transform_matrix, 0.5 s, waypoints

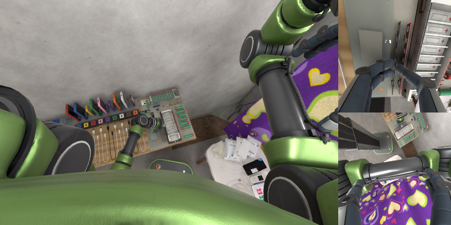R 272 -206 1622, 0 0 -100, 100 0 0, 126, tips 0 -75 146, 12 74 147, -12 74 147. L 366 126 884, 5 -10 -99, 43 -90 11, 4, tips 0 12 146, 12 -10 146, -12 -10 146. Base. Head 10 66. Camera 93 10 1814, 40 7 -91, 17 -99 0
right matrix: 0.000 1.000 -0.002 0.272 1.000 0.000 0.000 -0.206 0.000 -0.002 -1.000 1.622; gripper: 0.126; thumb: 0.000 -0.075 0.146; index: 0.012 0.074 0.147; middle: -0.012 0.074 0.147
left matrix: 0.902 0.429 0.046 0.366 0.432 -0.897 -0.097 0.126 0.000 0.108 -0.994 0.884; gripper: 0.004; thumb: 0.000 0.012 0.146; index: 0.012 -0.010 0.146; middle: -0.012 -0.010 0.146
base: 0.000 0.000 0.000
head: 0.170 1.149

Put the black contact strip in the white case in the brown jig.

right matrix: 0.000 1.000 -0.003 0.271 1.000 0.000 -0.001 -0.206 -0.001 -0.003 -1.000 1.622
left matrix: 0.902 0.429 0.048 0.366 0.432 -0.897 -0.097 0.126 0.002 0.108 -0.994 0.879; gripper: 0.005; thumb: 0.000 0.011 0.146
head: 0.168 1.147
